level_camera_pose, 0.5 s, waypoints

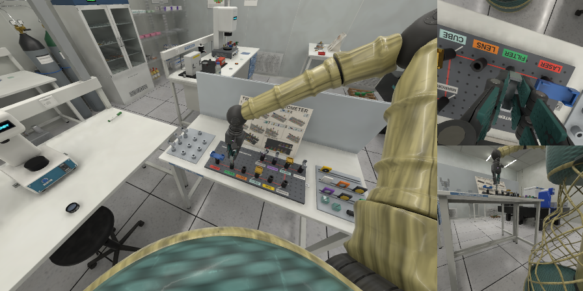R 75 563 500, 0 100 0, -91 0 41, 16. Base. Camera 1558, 0 71 71, 100 0 0
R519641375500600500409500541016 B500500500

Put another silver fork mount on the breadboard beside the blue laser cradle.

R519651375500600500409500541000
